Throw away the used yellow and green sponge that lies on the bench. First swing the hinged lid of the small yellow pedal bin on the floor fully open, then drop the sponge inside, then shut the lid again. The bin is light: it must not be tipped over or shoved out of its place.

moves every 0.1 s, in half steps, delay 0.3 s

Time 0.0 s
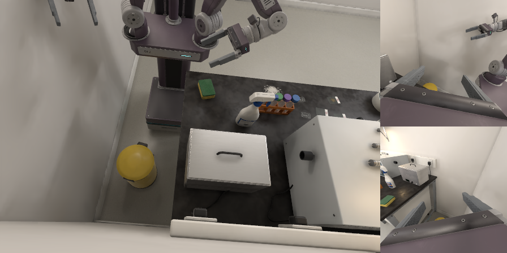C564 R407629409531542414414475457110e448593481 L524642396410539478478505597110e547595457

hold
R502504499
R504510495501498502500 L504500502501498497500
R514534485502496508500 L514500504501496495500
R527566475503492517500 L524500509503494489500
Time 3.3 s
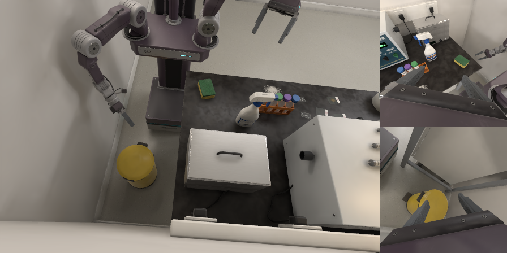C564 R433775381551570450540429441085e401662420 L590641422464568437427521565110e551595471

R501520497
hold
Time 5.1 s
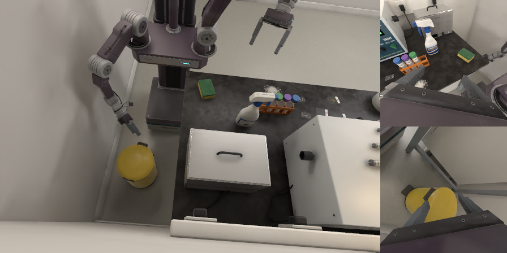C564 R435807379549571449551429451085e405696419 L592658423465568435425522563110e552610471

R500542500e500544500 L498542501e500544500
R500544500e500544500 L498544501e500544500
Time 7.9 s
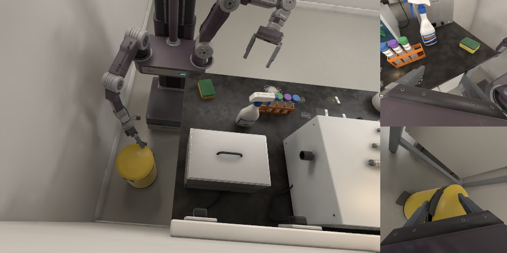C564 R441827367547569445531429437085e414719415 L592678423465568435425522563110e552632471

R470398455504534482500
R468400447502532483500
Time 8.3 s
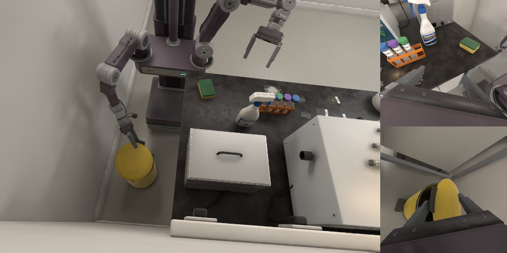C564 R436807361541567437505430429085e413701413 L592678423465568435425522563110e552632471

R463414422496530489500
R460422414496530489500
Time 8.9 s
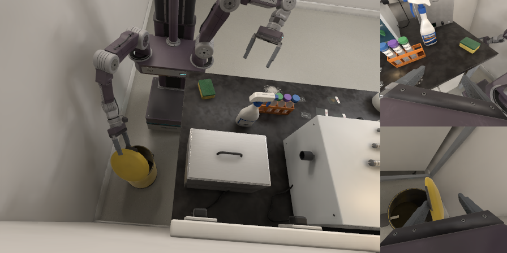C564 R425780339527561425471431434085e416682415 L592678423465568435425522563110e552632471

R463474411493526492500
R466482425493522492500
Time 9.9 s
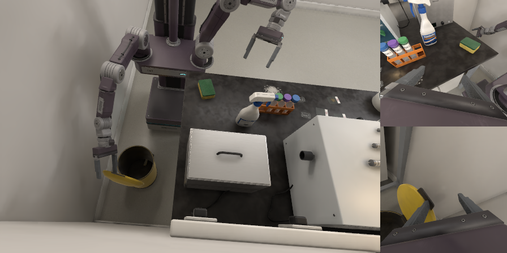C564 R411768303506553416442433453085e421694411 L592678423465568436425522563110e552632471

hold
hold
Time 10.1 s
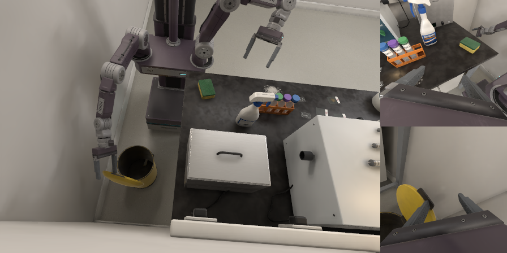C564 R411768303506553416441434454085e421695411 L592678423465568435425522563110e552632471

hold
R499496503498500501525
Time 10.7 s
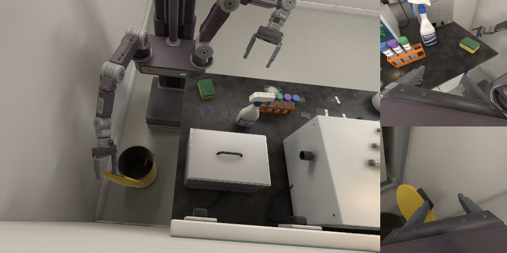C564 R411768304506553416442433454086e421695411 L592678423465568436425522563110e552632471

R527448572515480494500
R548444572518476492500
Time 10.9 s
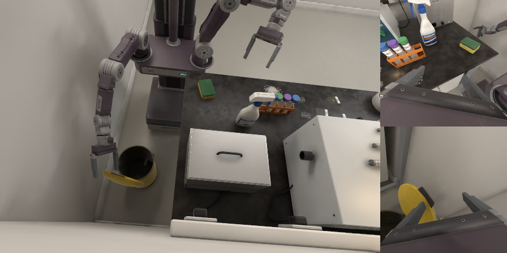C564 R410765307507553416442433453110e420691411 L592679422465568436425521563110e552632471

R565442569519474494500
R576440565517472493500
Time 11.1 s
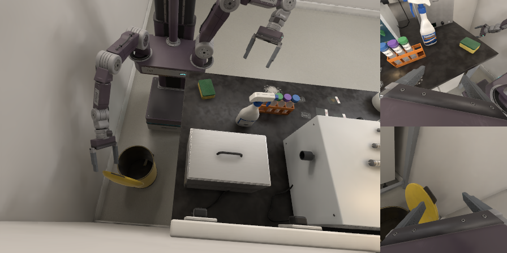C564 R412760315511556418443436448110e419681414 L592678423465568436425522563110e552632471

R581440562517474493500
R584440558517476493500
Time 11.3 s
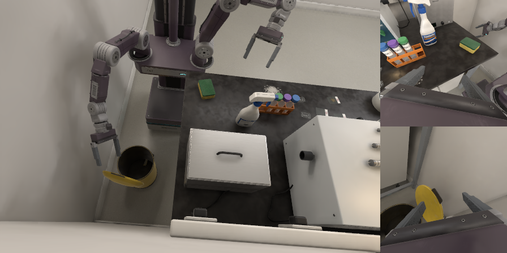C564 R419753323522562424448442438110e420668420 L592678423465568436425522563110e552632471

R586438554517476493500
R585438553517476493500
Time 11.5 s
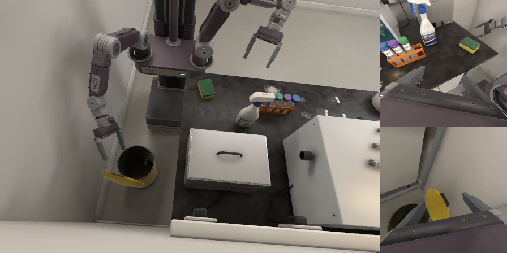C564 R427746329529565430452446430110e422661423 L592678423465568436425522563110e552632471

R585438553515476494500
R585440553514478492500
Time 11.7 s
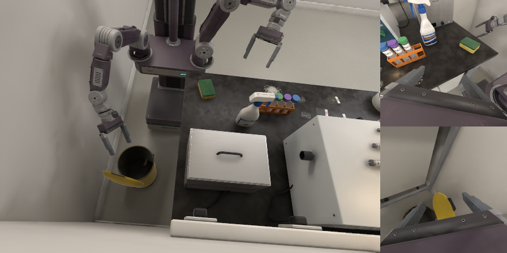C564 R433742334534567434456450426110e424658425 L592678423465568436425522563110e552632471

R585438553514478492500
R585438553515478494500
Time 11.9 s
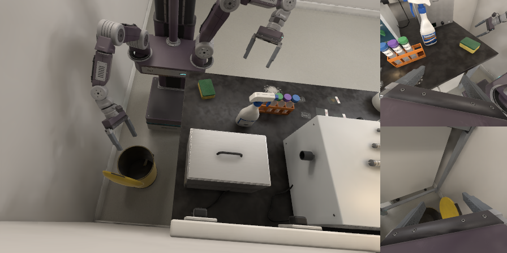C564 R442735339541570441461455420110e427653429 L592678423465568436425522563110e552632471

R584436554516480496500
R583436552516480496500
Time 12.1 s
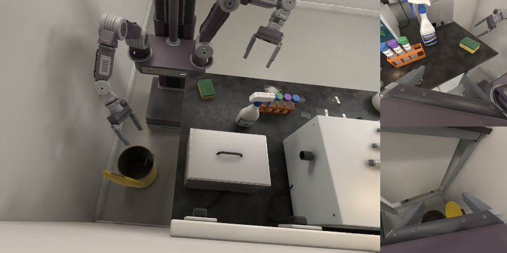C564 R450729344546571447466460415110e430649432 L592678423465568436425522563110e552632471

R581436553515480494500
R582438555515480494500
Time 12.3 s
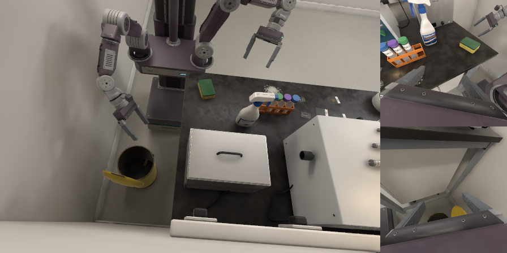C564 R459722349551573454471464411110e433645436 L592678423465568436425522563110e552632471

R582438555515480494500
R582440555516480496500
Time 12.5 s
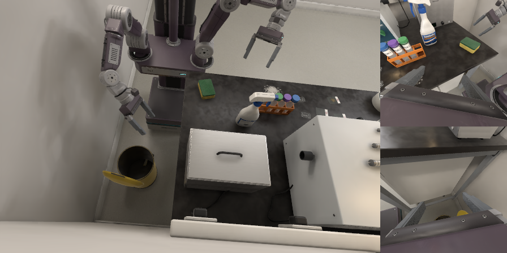C564 R468716354555574462477469408110e436643439 L592678423465568435425522563110e552632471

R584442554514482497500
R584444555513482495500
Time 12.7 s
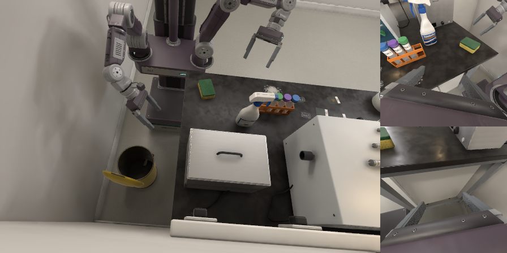C564 R476710360558575469483475405110e438641441 L592678423465568435425522563110e552632471

R585446557513482495500
R586450554513482495500
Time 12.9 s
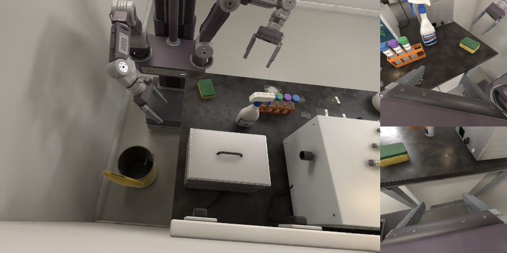C564 R484703365561576477489480403110e441640443 L592678423465568435425522563110e552632471

R589454555511482496500
R591458554511482496500
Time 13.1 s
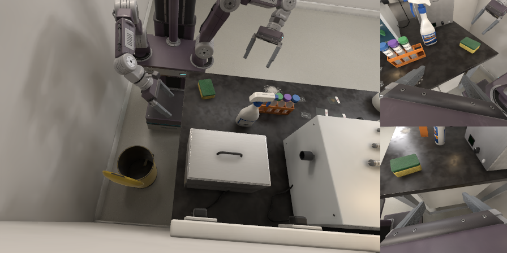C564 R493698371563576484494484401110e444639445 L592678423465568435425522563110e552632471

R591462554511484496500
R587468552510486497500
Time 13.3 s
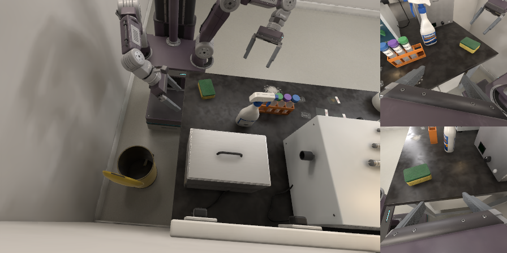C564 R503693377565576491500489401110e446639445 L592678423465568435425522563110e552632471

R582474548509488495500
R569480541507490496500
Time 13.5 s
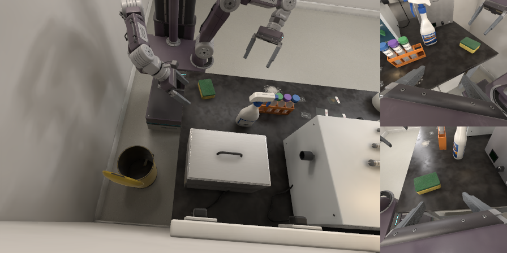C564 R512689383566575498506492400110e450639445 L592678423465568435425522563110e552632471

R556486533505492497500
R541488523502494496500
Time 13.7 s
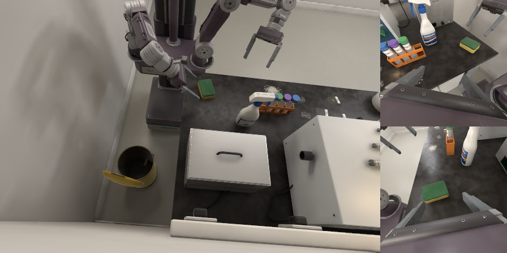C564 R521685388566575504511496401110e453640445 L592679423465568435425522563110e552632471

R527492515502494496500
R514494508
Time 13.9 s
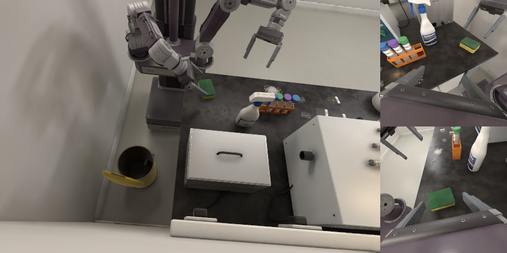C564 R530683393566574508514498401110e458642444 L592678423465568435425522563110e552632471

R505498504
hold
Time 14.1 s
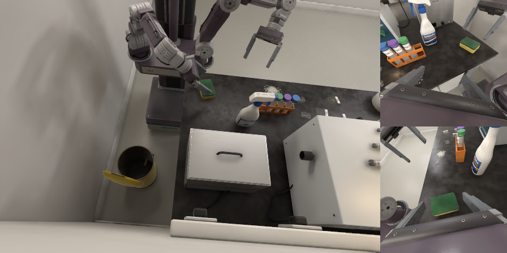C564 R532683394567574510516499401110e458642444 L592678423465568435425522563110e552632471

hold
hold
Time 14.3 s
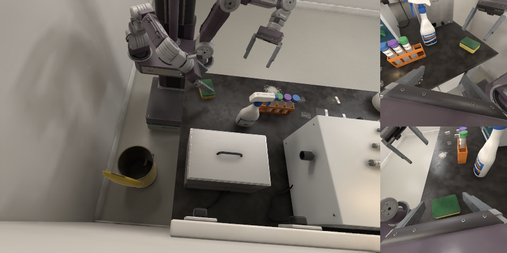C564 R534683395567573511517499401110e459643443 L592678423465568435425522563110e552632471

hold
hold
R496498500
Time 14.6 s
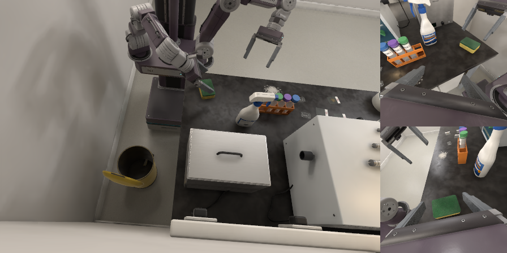C564 R534683395567573511517499401110e459642443 L592678423465568435425522563110e552632471

hold
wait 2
R501512502
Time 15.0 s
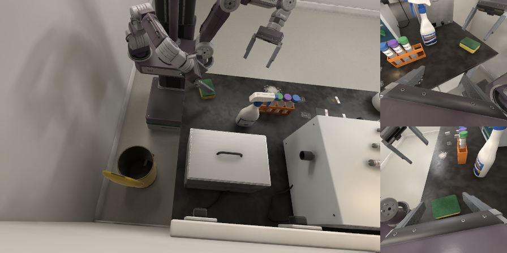C564 R533682395567573511517499401110e459642443 L592678423465568435425522563110e552632471

R502528503
R503546505502500499500
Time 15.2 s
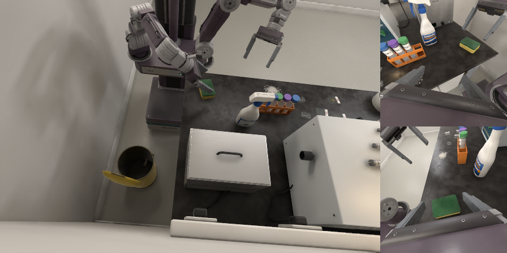C564 R533682395567573511517499401110e459642443 L592678423465568435425522563110e552632471

R505556504
R504558502
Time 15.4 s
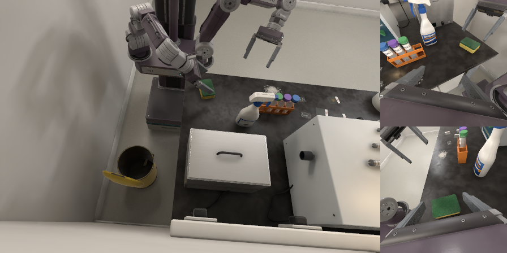C564 R534685395567573511517499401110e459642444 L592678423465568435425522563110e552632471

R504550502
R501532502
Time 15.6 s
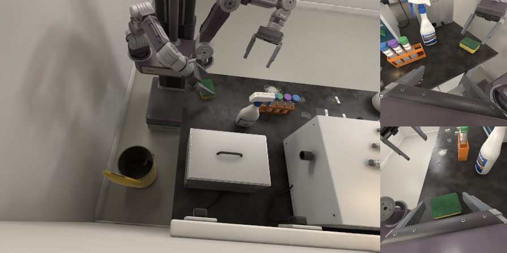C564 R535691395568573512517500401110e459642444 L592678423465568435425522563110e552632471

R501516502
hold
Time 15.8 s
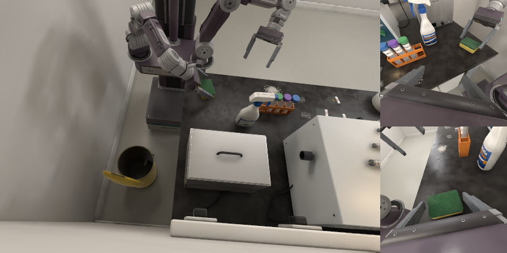C564 R535696395568573512517500401110e459642444 L592678423465568435425522563110e552632471

R498500501
hold
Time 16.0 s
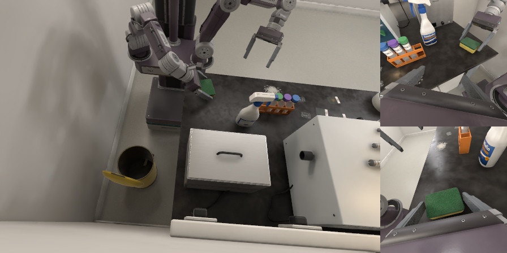C564 R535699396568573511517500401110e460642444 L592678423465568435425522563110e552632471

R497498499500500500467
hold
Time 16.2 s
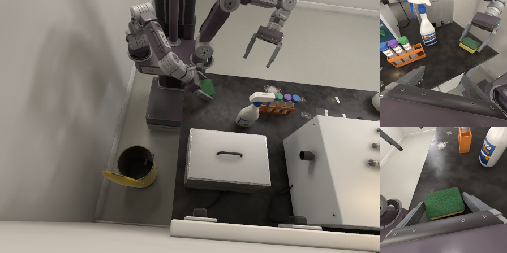C564 R535699396568573511517500401110e460642444 L592678423465568435425522563110e552632471

hold
hold
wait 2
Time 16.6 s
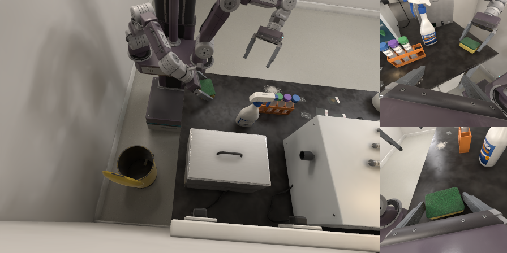C564 R535699395567573511517500401110e460642444 L592678423465568435425522563110e552632471

hold
hold
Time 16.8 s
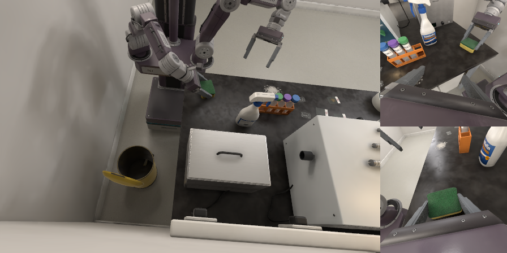C564 R535699395567573511517500401079e460642444 L592678423465568435425522563110e552632471

R498492501
R497480499500502500500
R488454495502512499500
R472434488502522496500
